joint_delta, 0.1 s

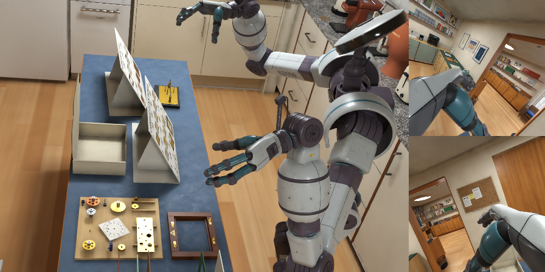R joints 68 42 -20 126 61 -69 77, 623 -84 629, 24 83 -50, 95 -8 31, 119, tips 21 -14 152, 30 130 154, 6 130 155. L joints 29 52 42 135 25 -104 91, 470 635 609, 90 3 -44, -2 -99 -11, 119, tips 21 14 152, 30 -130 154, 6 -130 154. Torso joints 551. Base. Camera 481 1641 1396, 2 -81 -58, -98 -13 15

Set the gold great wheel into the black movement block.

R499501502501501500500500t500500500 L501500500501500499501500 B510534506
